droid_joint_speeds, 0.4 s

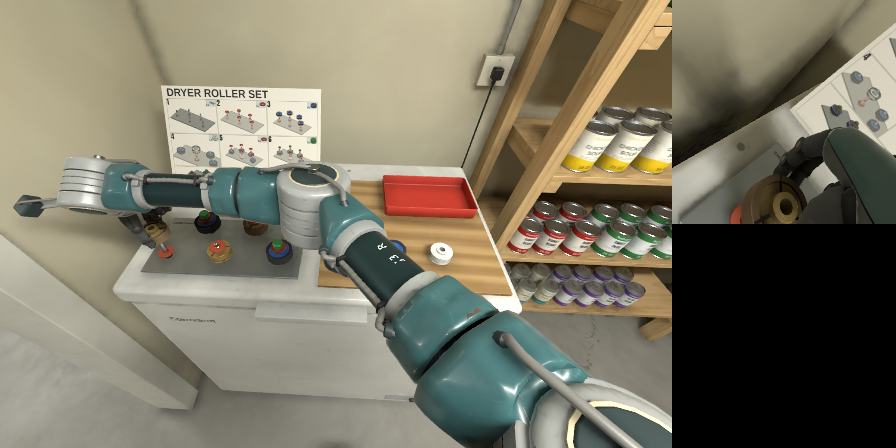R joints 83 -1 -85 61 46 -79 73, 677 132 99, 0 0 -100, 99 -15 0, 52, tips 15 12 125, 24 78 125, 7 79 125, -10 40 59, -21 40 53. Torso joints 681. Base. Head -26 46. Camera 127 -36 553, 62 -31 -72, -45 -90 0

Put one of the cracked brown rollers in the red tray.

[0.07, 0.66, 0.00, 0.72, 0.12, -0.09, 0.01, 0.61, 0.000, 0.000, 0.000, 0.000, 0.000, 0.000, 0.000, 0.000, 0.000, 0.001, 0.002, -0.001, -0.002, 0.003, -0.004, -0.008, 0.000, 0.000, 0.000, 0.00, 0.00]
